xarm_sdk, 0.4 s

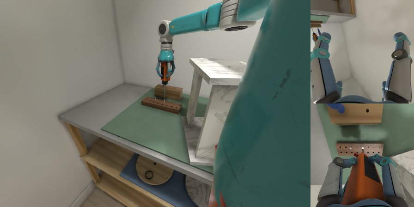R 455 -634 213, 1 0 -100, -81 59 -1, 35, tips 0 -23 122, 26 0 122, 0 26 123, -22 0 122. L 401 351 232, 74 -67 -2, 49 57 -66, 126, tips 0 86 115, 86 0 115, 0 -86 115, -86 0 115. Base. Head -55 30. Camera 129 -75 400, 50 -71 -50, -82 -58 0
right.set_servo_cartesian([455.4, -633.7, 213.3, -179.7, 0.1, -126.2])
right.set_gripper_position(238)
right.move_thumb(0.0, -22.7, 122.2)
right.move_index(26.4, 0.0, 122.5)
right.move_middle(0.0, 26.1, 122.5)
right.move_ring(-22.4, 0.0, 122.0)
left.set_servo_cartesian([400.8, 351.0, 232.5, -91.8, 48.8, -133.3])
left.set_gripper_position(850)
left.move_thumb(0.0, 86.3, 114.9)
left.move_index(85.8, 0.0, 115.0)
left.move_middle(0.0, -85.8, 115.2)
left.move_ring(-86.2, 0.0, 114.7)
base.move(0.0, 0.0, 0.0)
head.move(-54.8, 29.9)

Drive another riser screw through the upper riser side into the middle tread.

right.set_servo_cartesian([454.5, -632.7, 243.2, -179.6, 0.1, -126.2])
right.set_gripper_position(141)
right.move_thumb(0.0, 14.2, 93.3)
right.move_index(-22.4, 0.0, 77.5)
right.move_middle(0.0, -22.2, 76.3)
right.move_ring(23.3, 0.0, 76.3)
left.set_servo_cartesian([400.0, 351.9, 232.3, -91.7, 48.8, -133.2])
left.move_thumb(0.0, 86.2, 114.9)
left.move_index(85.5, 0.0, 115.0)
left.move_middle(0.0, -86.1, 115.2)
left.move_ring(-86.2, 0.0, 115.2)
base.move(-0.1, 0.0, 0.0)
